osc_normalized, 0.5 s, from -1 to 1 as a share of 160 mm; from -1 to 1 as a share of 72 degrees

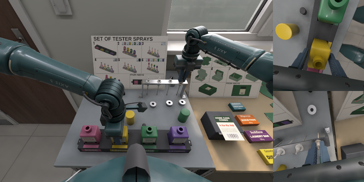R 579 -229 129, 0 0 -100, 0 -100 0, 10. L 318 64 84, 0 0 -100, -100 1 0, 56. Base. Head 0 45. Camera 111 0 506, 71 0 -70, 0 -100 0

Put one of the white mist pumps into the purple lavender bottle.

[0.008, -0.002, 0.411, 0.000, 0.000, 0.000, 0.88, 0.040, -0.019, 0.327, -0.014, -0.001, 0.022, -0.01, 0.000, 0.000, 0.000, 0.000, 0.000]
